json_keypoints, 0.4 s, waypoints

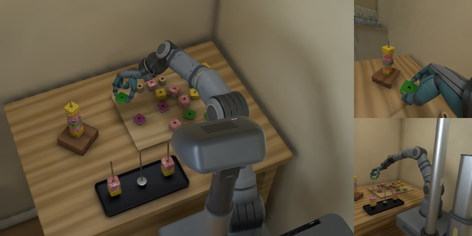R 569 136 144, -26 42 -87, 84 54 0, 19, tips 13 17 104, 13 60 105, 5 37 55. Base. Camera -440 434 1368, 56 -27 -79, -41 -91 2
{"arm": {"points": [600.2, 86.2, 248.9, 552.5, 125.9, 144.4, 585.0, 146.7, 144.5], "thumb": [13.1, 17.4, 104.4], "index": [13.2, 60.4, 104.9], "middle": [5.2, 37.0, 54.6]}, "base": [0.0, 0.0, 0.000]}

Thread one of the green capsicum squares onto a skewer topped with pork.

{"arm": {"points": [505.2, 170.8, 303.0, 446.3, 185.9, 198.9, 456.8, 207.5, 198.9], "thumb": [13.8, 26.0, 102.8], "index": [14.1, 52.0, 103.2], "middle": [5.2, 37.5, 53.0]}, "base": [-0.1, 0.0, 0.000]}
